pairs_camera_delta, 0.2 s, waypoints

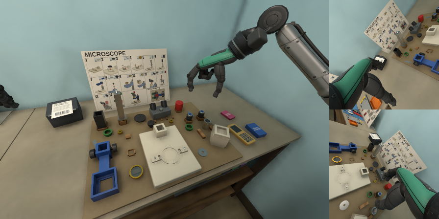R 131 -66 421, -4 80 60, -87 -33 38, 67, tips 15 6 124, 24 87 126, 6 89 125, -10 40 66, -21 39 60. L -376 20 254, -5 80 60, -7 60 -80, 96, tips 15 12 123, 21 -106 124, 4 -106 125, -13 -107 122, -28 -104 102. Base. Head -14 26. Camera 439, 5 -79 -61

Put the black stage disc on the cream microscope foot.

R: position x=-54 y=+7 z=+33 rotation rx=+0.5 ry=-1.7 rz=-1.4 grip=+1 thumb thumb_x=+0 thumb_y=-1 thumb_z=+0 index index_x=+0 index_y=+2 index_z=+0 ring ring_x=+0 ring_y=+0 ring_z=+0 little little_x=+0 little_y=+0 little_z=+0 | L: position x=+54 y=+13 z=+15 rotation rx=-0.7 ry=+10.1 rz=+7.0 | base forward=+0 left=+0 turn_left=+0.0 | head pan=+0.1 tilt=+0.0
